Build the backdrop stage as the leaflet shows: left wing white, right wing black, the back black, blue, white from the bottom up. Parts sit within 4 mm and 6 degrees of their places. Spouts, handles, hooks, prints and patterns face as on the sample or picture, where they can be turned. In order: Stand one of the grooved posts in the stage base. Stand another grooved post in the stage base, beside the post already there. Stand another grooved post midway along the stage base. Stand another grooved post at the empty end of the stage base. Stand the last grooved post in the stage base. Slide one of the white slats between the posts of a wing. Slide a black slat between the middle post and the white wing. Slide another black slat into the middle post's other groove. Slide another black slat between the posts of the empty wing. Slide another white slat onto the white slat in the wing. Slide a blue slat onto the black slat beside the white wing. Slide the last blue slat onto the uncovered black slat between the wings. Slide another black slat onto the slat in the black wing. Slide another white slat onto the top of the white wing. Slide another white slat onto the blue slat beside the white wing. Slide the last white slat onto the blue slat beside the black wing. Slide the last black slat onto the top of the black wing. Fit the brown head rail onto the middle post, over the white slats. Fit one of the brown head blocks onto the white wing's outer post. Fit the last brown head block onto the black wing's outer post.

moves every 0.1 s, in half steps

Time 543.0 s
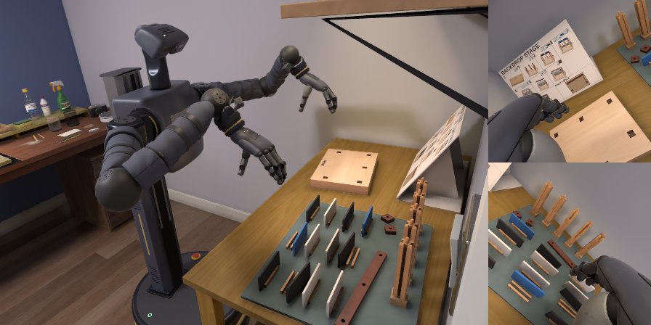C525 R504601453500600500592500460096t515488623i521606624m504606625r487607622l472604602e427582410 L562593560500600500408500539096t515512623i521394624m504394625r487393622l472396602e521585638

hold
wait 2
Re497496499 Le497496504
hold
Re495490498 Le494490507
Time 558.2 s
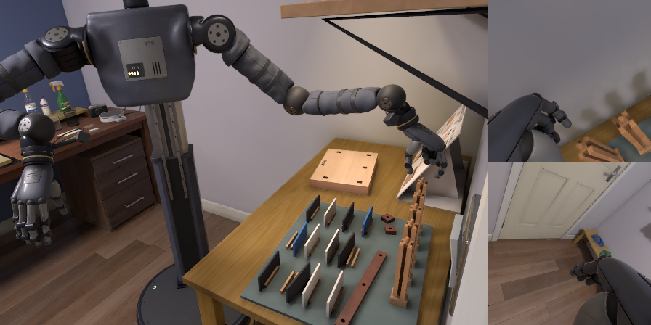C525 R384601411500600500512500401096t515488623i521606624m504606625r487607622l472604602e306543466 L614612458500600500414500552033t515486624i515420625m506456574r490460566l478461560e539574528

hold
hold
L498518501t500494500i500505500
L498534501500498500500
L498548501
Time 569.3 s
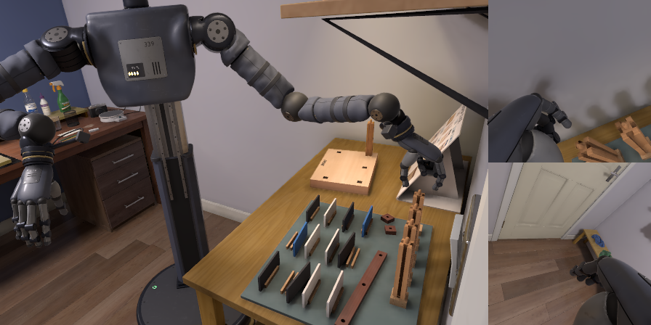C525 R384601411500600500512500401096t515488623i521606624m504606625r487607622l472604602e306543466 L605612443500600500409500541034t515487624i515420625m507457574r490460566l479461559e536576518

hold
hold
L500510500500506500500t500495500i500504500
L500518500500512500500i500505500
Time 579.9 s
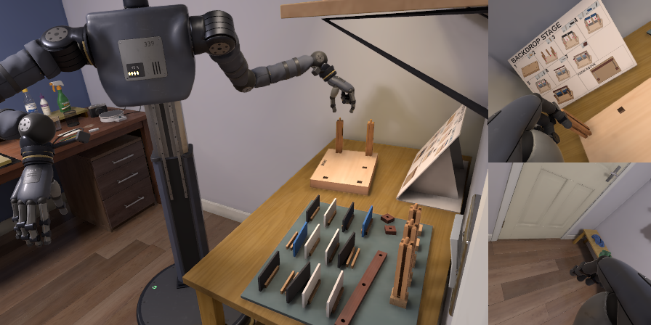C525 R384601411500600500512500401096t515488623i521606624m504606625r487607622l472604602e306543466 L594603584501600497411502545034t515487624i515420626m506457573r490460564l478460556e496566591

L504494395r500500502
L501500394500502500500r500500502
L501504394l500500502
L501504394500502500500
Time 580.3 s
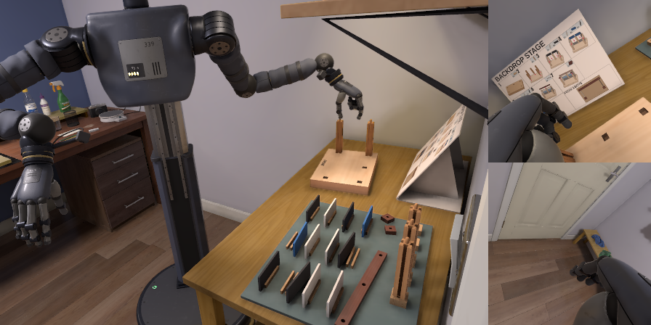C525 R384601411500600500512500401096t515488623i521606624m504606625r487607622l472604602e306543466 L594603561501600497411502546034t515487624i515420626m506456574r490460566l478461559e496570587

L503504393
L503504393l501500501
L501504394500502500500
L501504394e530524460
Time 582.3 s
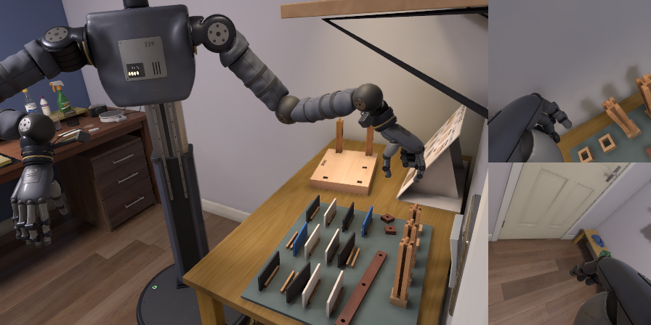C525 R384601411500600500512500401096t515488623i521606624m504606625r487607622l472604602e306543466 L595608445499600500414499550034t515487624i515420626m506456574r490460566l479461560e532580525

L502508400499502498500
L500510410
L498518435
L498522463
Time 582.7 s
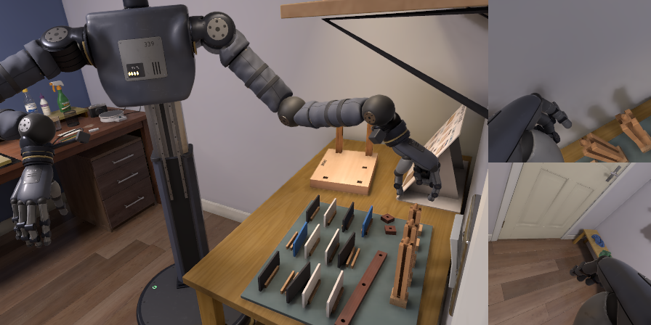C525 R384601411500600500512500401096t515488623i521606624m504606625r487607622l472604602e306543466 L595611428500600501414500551034t515487624i515420626m506456574r490460566l479461560e533577509

L500516487
hold
hold
hold
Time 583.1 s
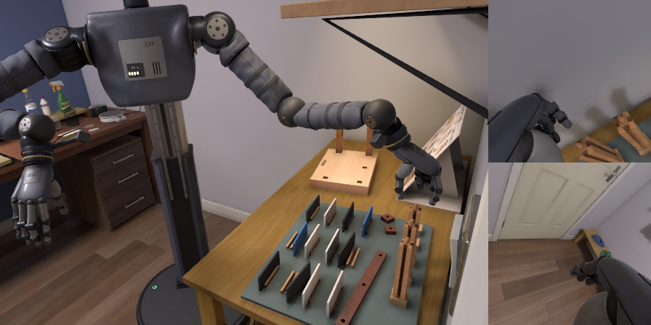C525 R384601411500600500512500401096t515488623i521606624m504606625r487607622l472604602e306543466 L596612427500600500414500551034t515487624i515420626m506456574r490460566l479461560e532577507

L497516499t500496500i500504500
L497534499499502503500t500495500i500505500
L498548501t500495500i500505500
L501550502t500496500i500505500
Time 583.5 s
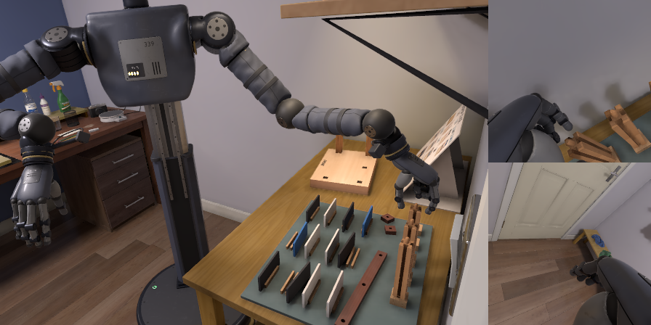C525 R384601411500600500512500401096t515488623i521606624m504606625r487607622l472604602e306543466 L595620427499600500414499552027t515482624i515425626m506456574r490460566l479461560e531578507

L500542500t500496500i500505500
L500528500t500496500i500505500
L500514500t500496500i500505500
L498504501t499496500i499506500
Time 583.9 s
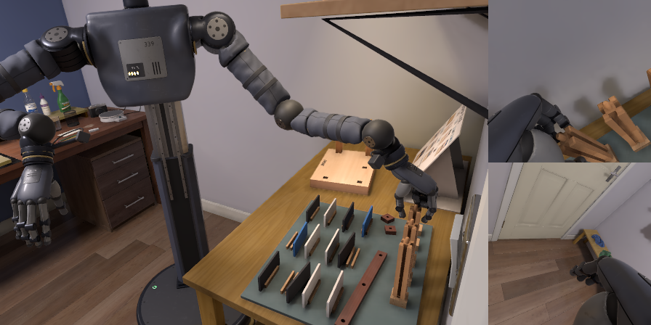C525 R384601411500600500512500401096t515488623i521606624m504606625r487607622l472604602e306543466 L595625427499600500414500552019t516478624i516431626m506456574r490460566l479461560e530579507

Lt499496500i499506500
L500502500t500496500i500506500
Lt500495500
Lt500495500i500501500
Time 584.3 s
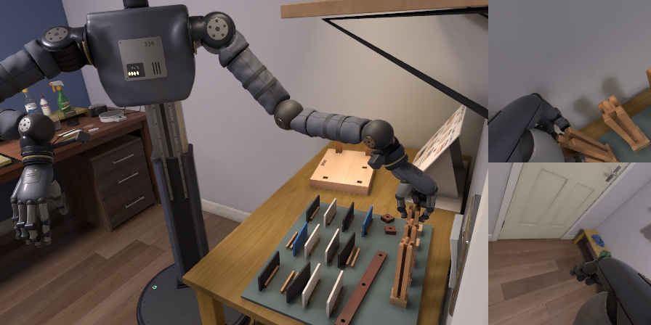C525 R384601411500600500512500401096t515488623i521606624m504606625r487607622l472604602e306543466 L595625427499600500414500552012t515473625i515435626m506457573r490460566l479461560e530579507

Lt500495500i500500499
Lt500497499i500506498
Lt501491497i502514496m500500498r500500498l500500498
L500498500t501483495i503520494m500500497r500500497
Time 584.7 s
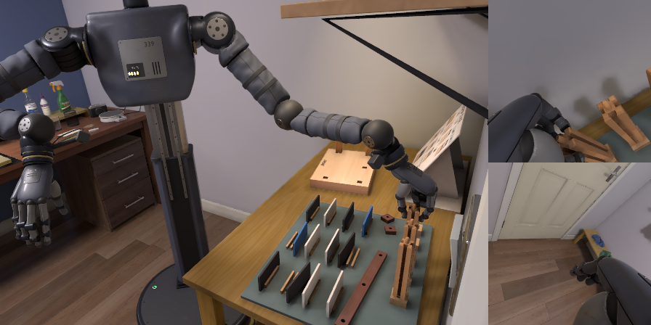C525 R384601411500600500512500401096t515488623i521606624m504606625r487607622l472604602e306543466 L595625427499600500414499552010t515472624i515438625m506456572r490460565l479461559e530579507

L500482500t501483495m500500497l501500497
L501462502t501489497i502510497m500500497r500500497
L502444510m500500497r500500497l501500498
L501436526t501488497i501510497m500500497l500500498
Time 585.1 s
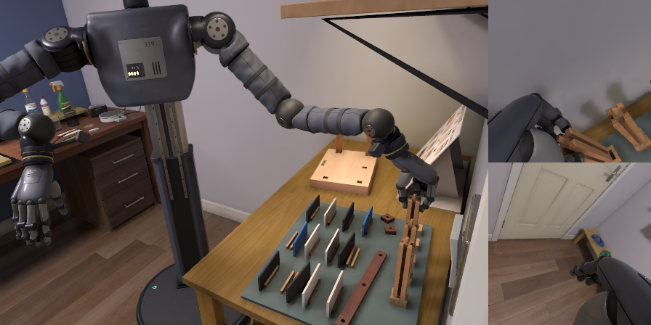C525 R384601411500600500512500401096t515488623i521606624m504606625r487607622l472604602e306543466 L595616429499600500414500552009t515472624i516438625m506456569r491460561l480461556e531578508

L505446557m500500497r500500497l500500498
L509466584500498500500t501486496i501513496m500500497l500500498
L510484601t502484495i503515495m500500497r499500497l500500498
L510492606500498500500t502482494i503517494m500500497r499499498l500499498
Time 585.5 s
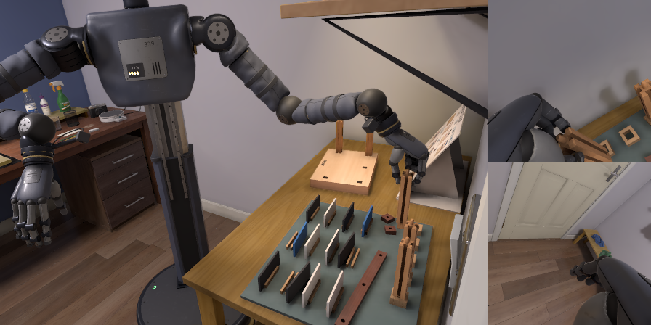C525 R384601411500600500512500401096t515488623i521606624m504606625r487607622l472604602e306543466 L597610447500600499414500551009t515471624i516438625m506456565r490460558l479460553e532580522

L511498608t502481494i503519493l500499498
L510498606501498502500t502481494m500499498r500499499
L510498606r500499499l500499499
L510500606500498500500r500499499l500499499
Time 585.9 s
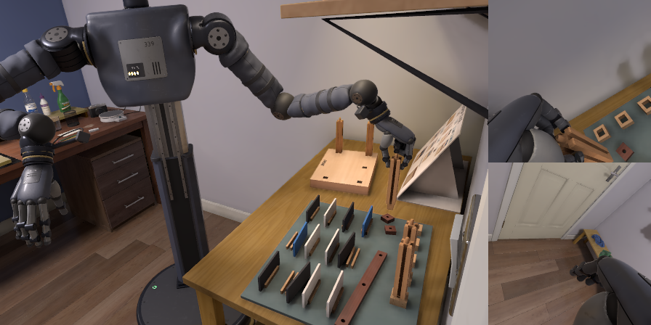C525 R384601411500600500512500401096t515488623i521606624m504606625r487607622l472604602e306543466 L599609470499600499413500550009t515471624i515438625m506455563r490459557l478459552e529581540

L511500608500496500500
L511500608
L510500606r500498499
L508500607503498501500
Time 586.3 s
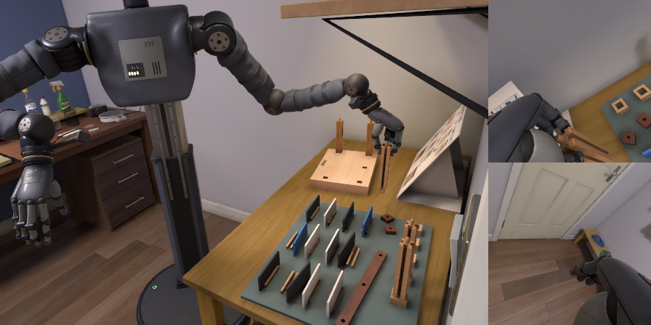C525 R384601411500600500512500401096t515488623i521606624m504606625r487607622l472604602e306543466 L602609494499600499412500548009t515471624i515438625m506455563r490457556l478458551e523581555

L510498606
L510500606500498500500
L510500606500498500500
L510500606500498500500
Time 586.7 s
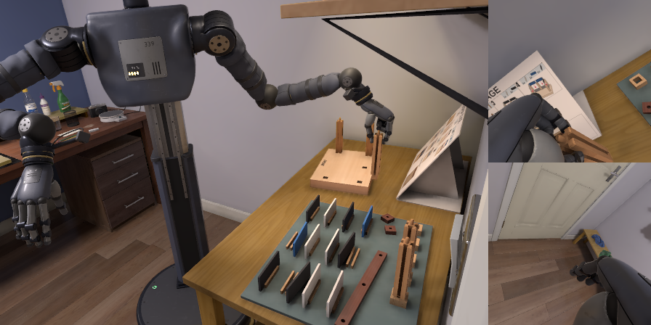C525 R384601411500600500512500401096t515488623i521606624m504606625r487607622l472604602e306543466 L604609517499600499412500547009t515471624i515438625m506455563r490457556l478458551e517578567

L511500608500498500500
L511500608500496500500
L508500607
L509500604
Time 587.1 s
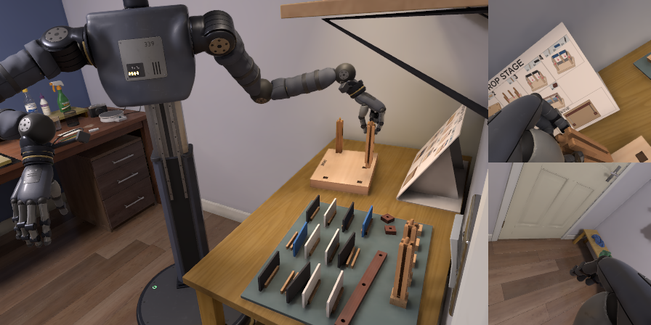C525 R384601411500600500512500401096t515488623i521606624m504606625r487607622l472604602e306543466 L606609540499600499411500545009t515471624i515438625m506455563r490457556l478458551e512575576

L509506595502498499500
L508514583
L505524553501498502500
L501528522
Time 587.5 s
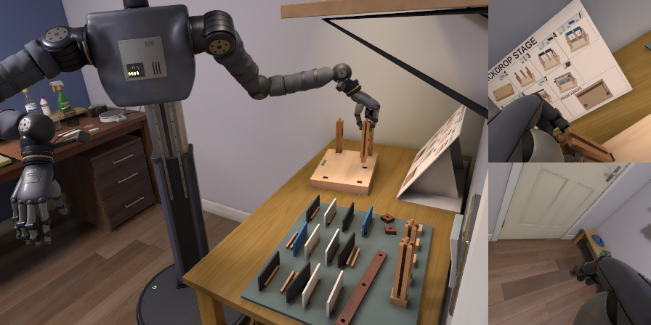C525 R384601411500600500512500401096t515488623i521606624m504606625r487607622l472604602e306543466 L607613555498600499410499544009t515471624i515438625m506455563r490457556l478458551e510572580

L500518504
L500506500
hold
hold
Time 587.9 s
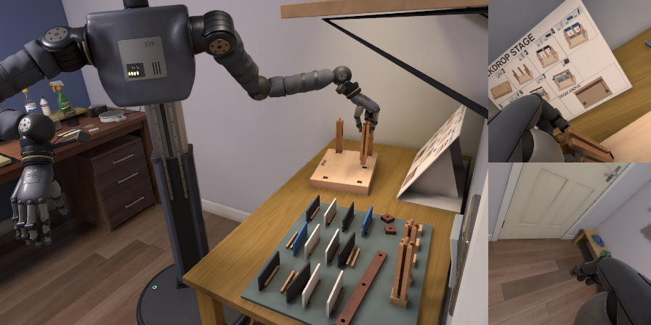C525 R384601411500600500512500401096t515488623i521606624m504606625r487607622l472604602e306543466 L607615555498600500410499544009t515471624i515438625m506455563r490457556l478458551e509572579

L504504500496500497500
L508510498
L504512500497498499500
L503510501
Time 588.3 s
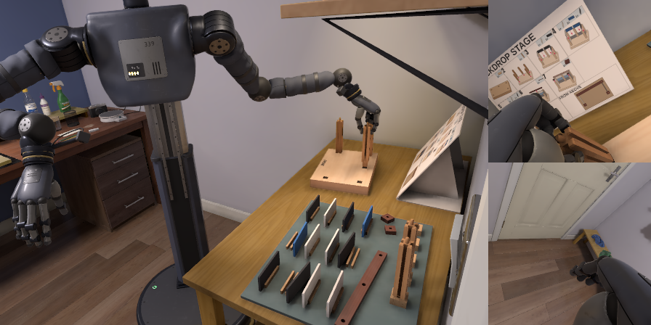C525 R384601411500600500512500401096t515488623i521606624m504606625r487607622l472604602e306543466 L609617555500600497410501543009t515471624i515438625m506455563r490457556l478458551e510573578

L501514502
L500514500
hold
hold
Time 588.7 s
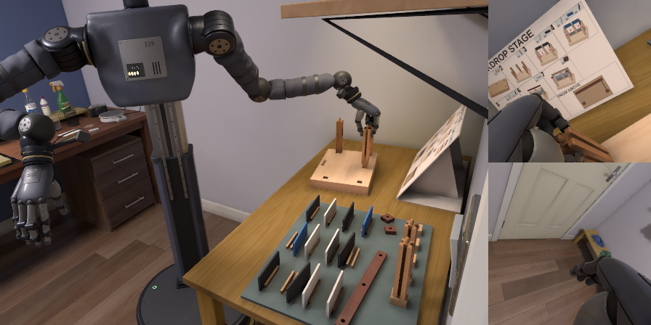C525 R384601411500600500512500401096t515488623i521606624m504606625r487607622l472604602e306543466 L609619555500600497410501543009t515471624i515438625m506455563r490457556l478458551e510574578

hold
L498512501
L498526501499500498500
L498536501
L498542501
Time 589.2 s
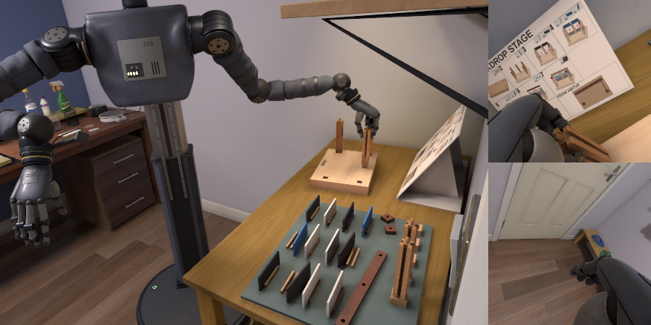C525 R383601411500600500512500401096t515488623i521606624m504606625r487607622l472604602e306543466 L609621555502600497410503543008t515470624i515439625m506455562r490457556l478458551e509575577

L499544503
L498548505
L498544505
hold
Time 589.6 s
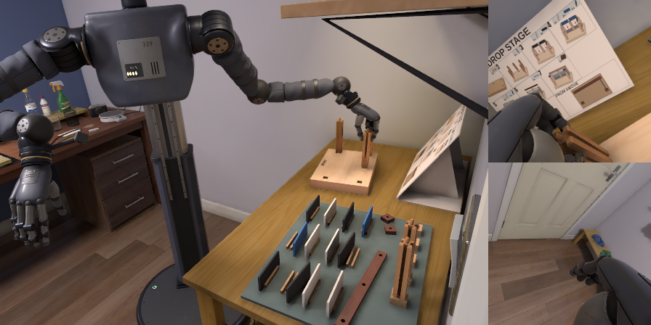C525 R383601411500600500512500401096t515488623i521606624m504606625r487607622l472604602e306543466 L609623555502600497410503543009t516471624i516439625m506455562r490457556l478458551e509576576

L495522504
L495512504
L497512504
hold
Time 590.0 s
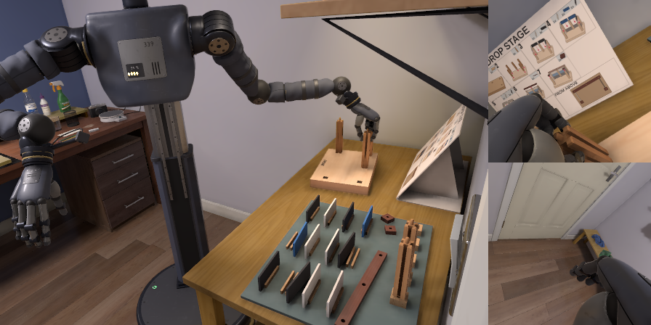C525 R384601411500600500512500401096t515488623i521606624m504606625r487607622l472604602e306543466 L609624555501600497410503543009t516471624i516439625m506455562r490457556l478458551e509576576

hold
hold
L497510504498502501500
L497510504496502497500
L497518504
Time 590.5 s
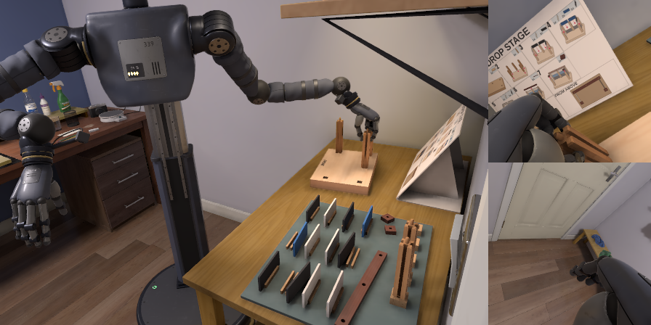C525 R384601411500600500512500401096t515488623i521606624m504606625r487607622l472604602e306543466 L609624555503600496410504544009t516471624i516439625m506455562r490457556l478458551e508576576

L498528501
L498536501
L499544503
hold
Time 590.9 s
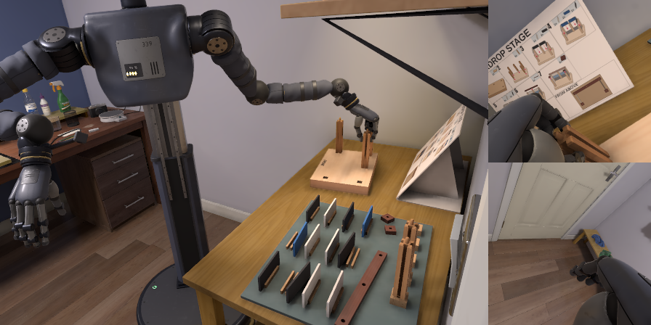C525 R383601411501600500512500401096t515488623i521606624m504606625r487607622l472604602e306543466 L609625555505600495411506544009t516471624i516440625m506454562r490457556l478458551e509576575

L497534504
L497520504
L497508504
L499504503
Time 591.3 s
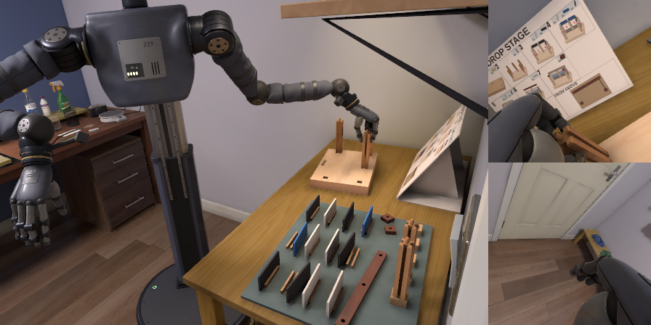C525 R384601411500600500512500401096t515488623i521606624m504606625r487607622l472604602e306543466 L609625555503600495410505544009t516471624i516440625m506455562r490457556l478458551e508576576

hold
hold
hold
L498504501t500490497i501509497
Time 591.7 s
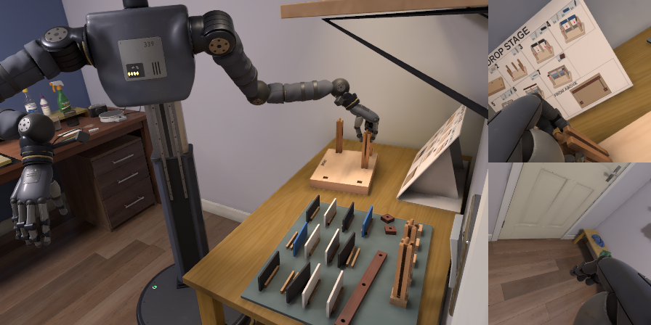C525 R384601411500600500512500401096t515488623i521606624m504606625r487607622l472604602e306543466 L609625555503600495410505544009t516472624i516440625m506455562r490457556l478458551e508576576

L498502501t500501500i500501500
Lt500502500i500499500
L498496501t500503500i500498500
L498480501t500503500i500497500
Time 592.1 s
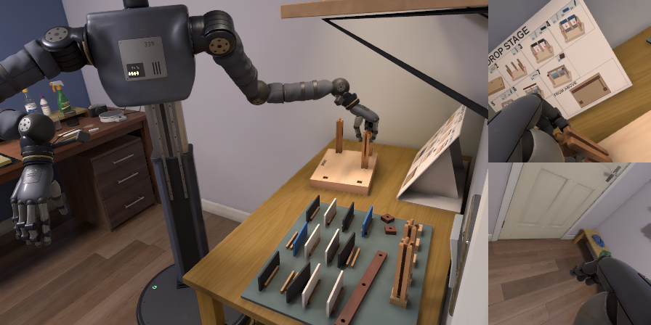C525 R384601411500600500512500401096t515488623i521606624m504606625r487607622l472604602e306543466 L608624555503600495410504544014t516475624i515437625m506455562r490457556l478458551e508576576

L500456500t500507500i500491500m500500502r500501502l500501501
L500432500t500513500i500483500m500503504r500504504l501503503
L501416493500502500500t500510500i500486500m500501506r500501505l501502505
L495424467t499506500m500500506r500501503
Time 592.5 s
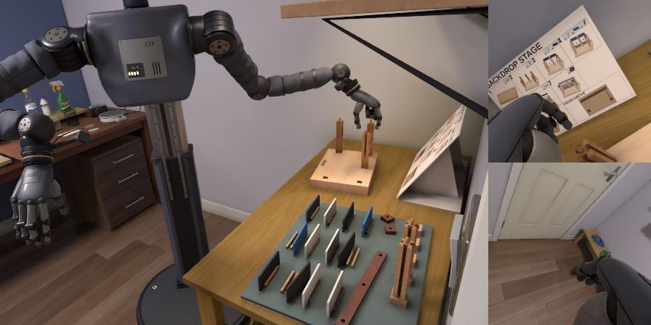C525 R384601411500600500512500401096t515488623i521606624m504606625r487607622l472604602e306543466 L609609554503600495411505545032t516486624i515421625m506457567r490459560l479461555e509572580

L490444436m500500506r500499504l500500502
L487470411500504500500m500500505l500500502
L486488394501506502500m500500504r500500503
L483498389501506502500l500500502
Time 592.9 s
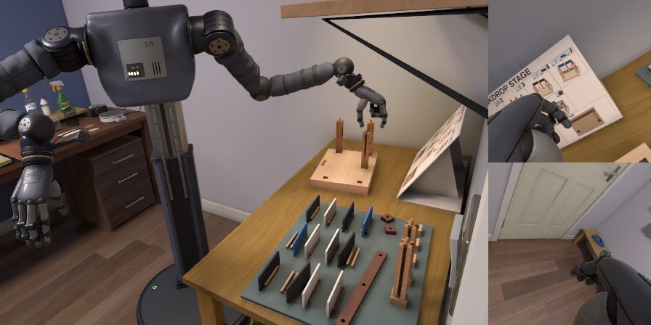C525 R384601411500600500512500401096t515488623i521606624m504606625r487607622l472604602e306543466 L605603534502600496412504547033t515487624i515420625m506457574r490459564l478461557e511573578

L483502389r500500502
L483504389500504500500r500500502l500500502
L483504389502506499500r500501501
L483506389501506502500r500501501l501500501
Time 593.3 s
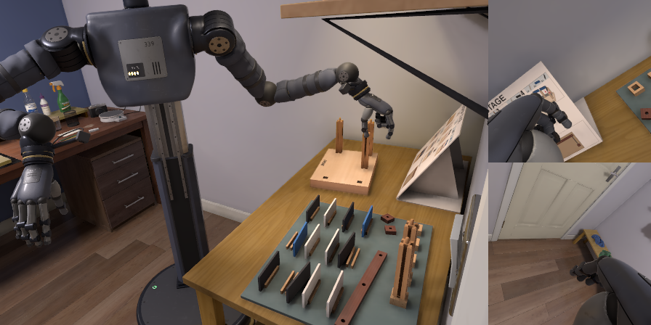C525 R384601411500600500512500401096t515488623i521606624m504606625r487607622l472604602e306543466 L602604510502600497414503550033t515487624i515420625m506456574r490459566l478461559e516576570

L483504389501504502500
L483504389500504500500
L483504389500506500500
L483504389500506500500
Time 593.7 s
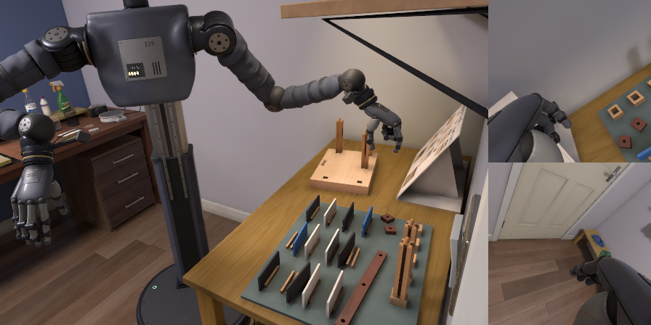C525 R384601411500600500512500401096t515488623i521606624m504606625r487607622l472604602e306543466 L598605485501600498416502554033t515487624i515420625m506456574r490460566l479461560e523579558

L483504389500506500500
L481506389
L481504389501504502500
L483504389501504502500
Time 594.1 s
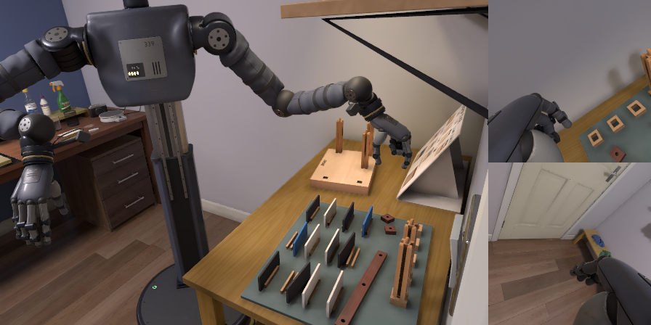C525 R384601411500600500512500401096t515488623i521606624m504606625r487607622l472604602e306543466 L594606461500600499417501556033t515487624i515420625m506456574r490460566l479461560e530580543

L483504389500504500500
L481504389500504500500
L481504389500504500500
L483504389500504500500
